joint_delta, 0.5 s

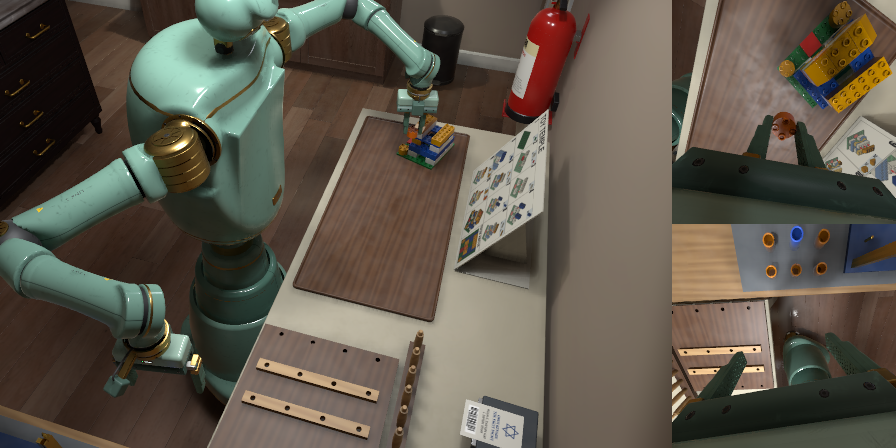R joints 106 131 -96 123 -134 118 -147, 158 -562 225, 0 0 -100, -99 -17 0, 110. L joints 100 72 -110 106 112 -88 -16, 424 399 152, 0 0 -100, 97 24 0, 31. Torso joints 363. Base. Camera 546 -927 1091, -18 68 -72, 96 28 2

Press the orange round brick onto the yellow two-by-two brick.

L482514527309551485416469 B500500500
